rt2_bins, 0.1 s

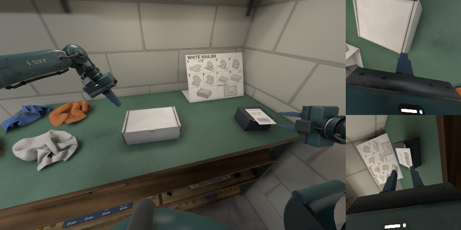R 351 -480 975, 86 -13 -50, -50 7 -86, 35. L 591 133 977, -1 -41 -91, 2 91 -41, 0. Base. Camera 114 -17 1245, 78 -16 -61, -20 -98 0

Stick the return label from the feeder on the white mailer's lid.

0 128 128 120 128 128 128 174 128 128 128 128 128 128 255 128 128 128
